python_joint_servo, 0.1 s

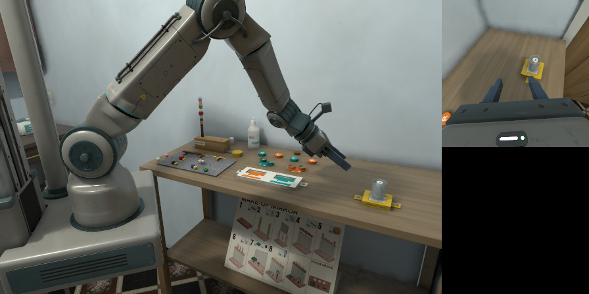R joints 12 41 28 108 -114 42 -52, 699 10 94, 70 -32 -64, -41 -91 0, 56. Torso joints 480. Base. Camera 176 -659 432, 23 91 -34, 97 -26 -5
arm.servo_j([0.203, 0.720, 0.482, 1.891, -1.981, 0.725, -0.912])
arm.gripper.move(0.056)
torso.move(0.480)
base.move(0.000, 0.000, 0.000)

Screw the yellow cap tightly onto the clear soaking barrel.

arm.servo_j([0.116, 0.708, 0.505, 1.935, -1.929, 0.808, -0.868])
